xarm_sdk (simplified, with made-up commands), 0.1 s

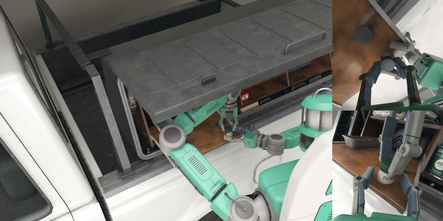R 476 136 17, 74 67 -9, 67 -74 0, 59. L 477 141 50, 0 0 -100, -33 -94 0, 31. Base. Camera -637 643 1128, 77 -15 -62, -27 -96 -9
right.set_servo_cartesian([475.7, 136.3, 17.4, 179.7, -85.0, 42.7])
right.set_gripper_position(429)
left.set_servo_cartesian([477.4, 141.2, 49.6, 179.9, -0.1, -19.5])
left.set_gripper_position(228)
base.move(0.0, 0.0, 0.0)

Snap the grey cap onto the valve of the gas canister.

right.set_servo_cartesian([475.8, 129.8, 23.8, 178.1, -81.7, 46.3])
left.set_servo_cartesian([485.4, 163.3, 67.0, 179.9, -0.1, -11.5])
left.set_gripper_position(0)
base.move(0.0, 0.1, 0.0)
